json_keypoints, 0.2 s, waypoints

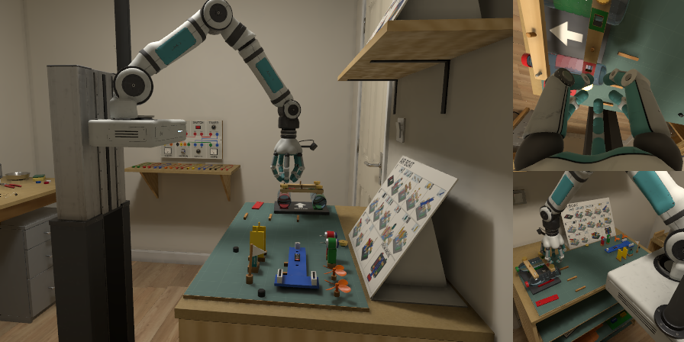R 550 227 1010, 0 0 -100, -61 -79 0, 36, tips 0 -26 147, 25 -8 147, 15 21 146, -16 21 146, -25 -8 147. Base. Camera 601 -1149 1245, -12 98 -15, 99 12 1
{"arm": {"points": [550.0, 227.4, 1129.5, 567.3, 249.3, 1009.5, 532.7, 205.0, 1009.6], "thumb": [0.0, -25.9, 146.6], "index": [24.6, -8.1, 146.5], "middle": [15.3, 21.4, 146.4], "ring": [-15.7, 21.0, 146.5], "little": [-24.7, -8.3, 146.9]}, "base": [0.0, 0.0, 0.000]}

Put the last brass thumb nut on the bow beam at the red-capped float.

{"arm": {"points": [575.0, 183.6, 1131.8, 584.5, 209.6, 1011.7, 565.2, 156.8, 1011.9], "thumb": [0.0, -26.6, 146.8], "index": [24.5, -8.2, 146.6], "middle": [15.1, 21.3, 146.0], "ring": [-15.6, 21.1, 146.4], "little": [-24.5, -8.8, 147.0]}, "base": [-0.1, -0.1, 0.000]}
